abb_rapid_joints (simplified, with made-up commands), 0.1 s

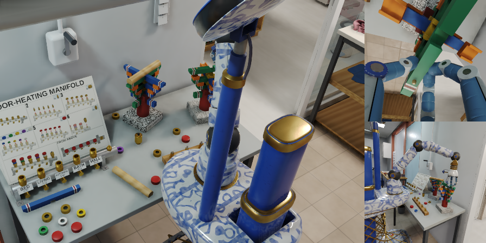R joints 35 31 -14 78 11 71 -33, 444 -356 1004, 6 4 -100, 95 -31 4, 10, tips 0 -18 145, 6 9 142, -4 9 142. Torso joints 490. Base. Camera -596 801 1964, 56 -52 -64, -62 -78 9
MoveAbsJ [35.4,30.9,-13.9,78.3,11.4,71.2,-33.0], v10, fine, tool0;
g_MoveTo 10.3;
Set_thumb [0.0,-18.5,145.4];
Set_index [5.7,9.2,141.6];
Set_middle [-4.4,9.2,142.0];
Set_torso [490.2];
Set_base [0.0,0.0,0.0];

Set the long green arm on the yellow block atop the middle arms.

MoveAbsJ [35.4,30.9,-13.9,78.4,11.6,70.6,-33.0], v20, fine, tool0;
g_MoveTo 25.2;
Set_thumb [0.0,13.9,124.7];
Set_index [-19.9,-11.4,115.8];
Set_middle [22.0,-12.5,115.1];
Set_base [0.1,0.0,0.0];
